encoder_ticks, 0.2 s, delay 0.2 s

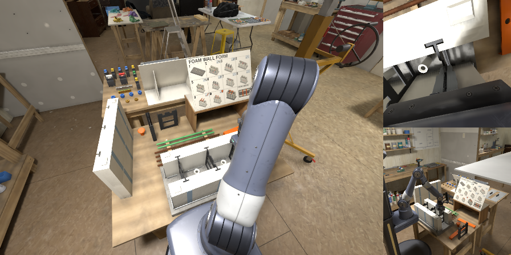R joints 42 35 104 0 42 -41, 346 -253 173, -1 1 -100, 0 -100 -1, 4. Torso joints 475. Base. Head -20 47. Camera 15 125 821, 64 -24 -73, -35 -94 0
2521,2443,3227,2049,2527,1576,4,475,0,0,2048,1816,2582

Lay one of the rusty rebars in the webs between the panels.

2521,2445,3226,2047,2528,1578,29,475,0,0,2048,1816,2582
